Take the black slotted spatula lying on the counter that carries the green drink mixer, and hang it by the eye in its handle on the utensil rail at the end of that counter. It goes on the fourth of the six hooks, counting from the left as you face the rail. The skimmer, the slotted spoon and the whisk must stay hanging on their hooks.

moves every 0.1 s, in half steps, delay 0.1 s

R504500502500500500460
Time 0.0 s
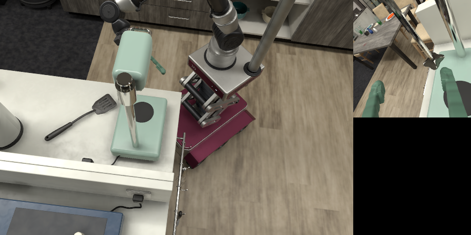C563 R492712391550553432414538466096e537643467

R496500512500504504500
R487500526500512508500
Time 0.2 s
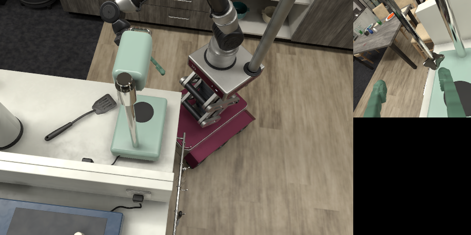C563 R492712391549554431413538467067e537643468

R475500539500520514500
R465498543501526520500
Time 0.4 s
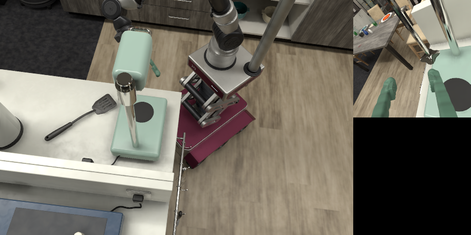C563 R490712394544555429411535472056e539642468

R457500541503528520500
R453500535507528520500
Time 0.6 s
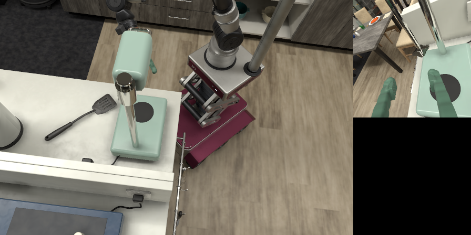C563 R486712398533558425406528481056e543640471

R447502527508530518500
R444500517510530518500
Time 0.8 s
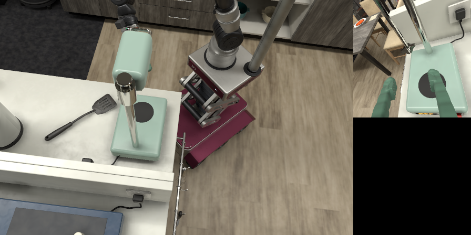C563 R480712402520562424403522492056e547639472

R438506510512532516500
R432510502512532514500
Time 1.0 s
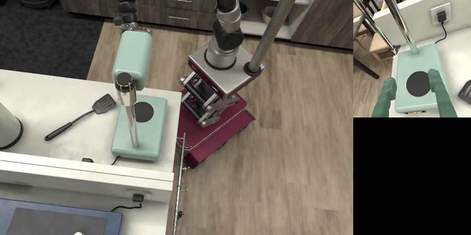C563 R474713403508565425401516504056e550638473

R424518494512532512500
R418526486512532508500
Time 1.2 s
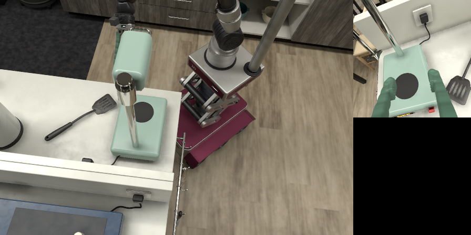C563 R466714403496569427402511516056e551637472

R413534480512534506500
R413540476510532504500
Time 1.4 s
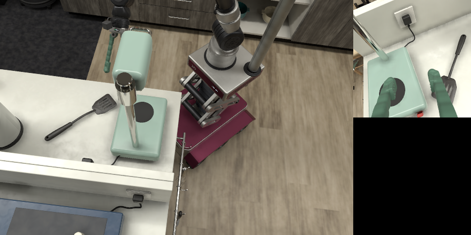C563 R456717401486572432404509528056e548638471

R415546472506530504500
R417552472502528502500
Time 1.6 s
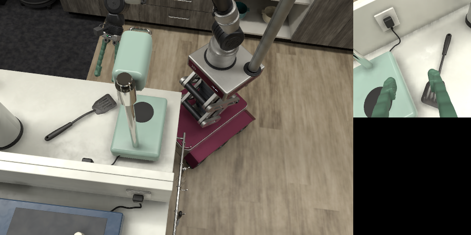C563 R446722398478574436408507539056e543640467

R417556470498526502500
R421560470496524502500
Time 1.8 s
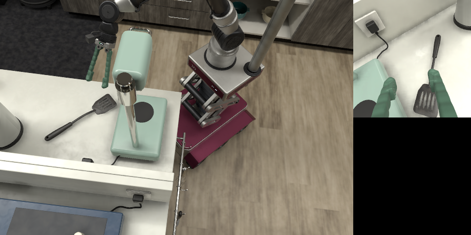C563 R435729394471574439413507550056e534646462

R425562470492524502500
R427564466490524502500
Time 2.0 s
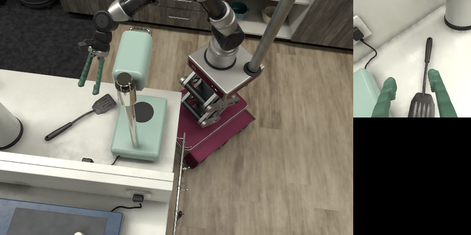C563 R428734391467573440417507555056e531648460

R431566462488524502500
R435566454488524502500
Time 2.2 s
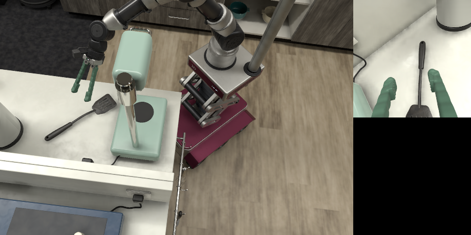C563 R420741388462571440422509562056e524653457

R447556451488524504500
R461544449490524504500
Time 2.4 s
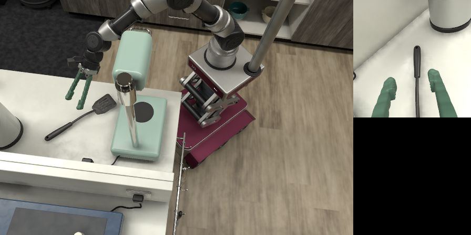C563 R413748382456568441427512568056e518658454

R473530457492520504500
R485520464494514504500
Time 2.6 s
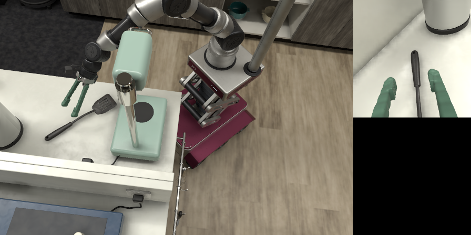C563 R408752377451566443433513573056e514663451

R493512480496508502500
R500504492498504502500
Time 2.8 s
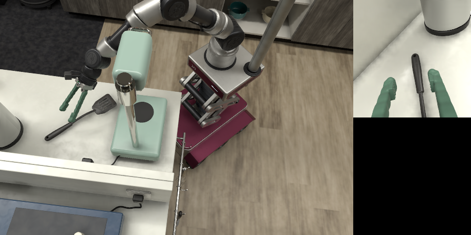C563 R407754373448564444436514576056e512666449

hold
hold
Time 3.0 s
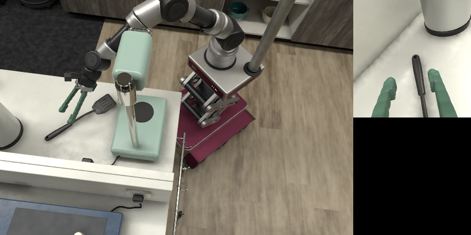C563 R406754373447564444437514576056e512666448

hold
hold
hold
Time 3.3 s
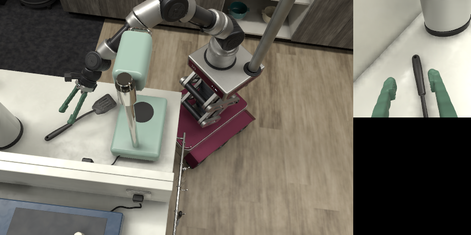C563 R406754372447564444437514576056e512666448

R506498506
hold
hold
